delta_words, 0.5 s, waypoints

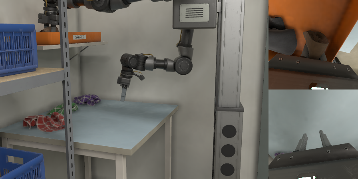R -65 354 1666, -18 98 1, -5 0 -100, 42. L -418 30 1554, -10 99 4, 92 11 -37, 23. Base. Camera 1236, 0 18 98, 100 1 0

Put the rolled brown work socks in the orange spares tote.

R right 0 L down 2 away 1 tipaway 0 open 33 B500500500
